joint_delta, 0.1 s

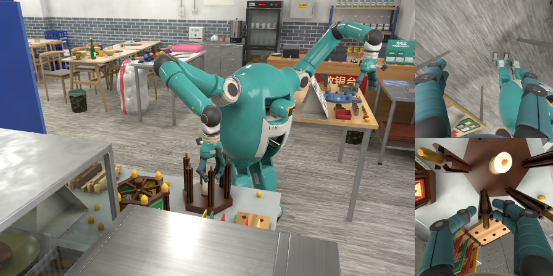R joints 39 121 -50 115 113 -64 -86, 297 -503 161, -2 2 -100, -9 100 2, 27, tips 0 -22 144, 12 22 146, -12 22 146. L joints 5 136 21 109 -43 85 -60, 340 328 370, 0 0 -100, 0 -100 0, 126, tips 0 75 145, 12 -74 147, -12 -74 147. Torso joints 475. Base. Camera 1143 -1106 756, -76 52 -39, 57 82 0

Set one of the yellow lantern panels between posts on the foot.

R500500500500500500500508t500496500i500503500m500504500
